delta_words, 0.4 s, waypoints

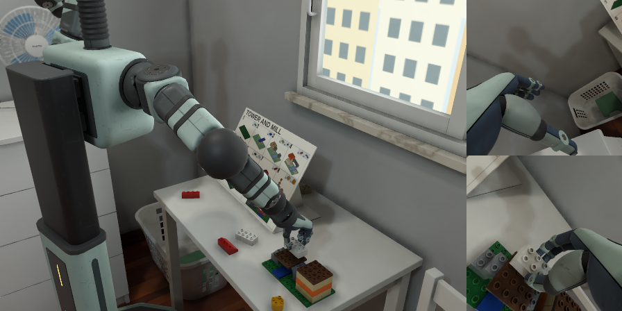R 160 706 918, 0 100 1, 85 -1 52, 26, tips 13 19 104, 20 58 105, 5 58 105, -9 36 47. L -479 325 1486, 0 100 0, -67 0 -74, 81, tips 13 10 103, 18 -89 104, 3 -90 105, -11 -90 102. Base. Camera 792, -1 43 90, 100 1 0

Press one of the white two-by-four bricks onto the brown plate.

R left 1 down 6 tipaway 0 close 15t502520495i499489497m500491496r500500501 L right 0 B500500500
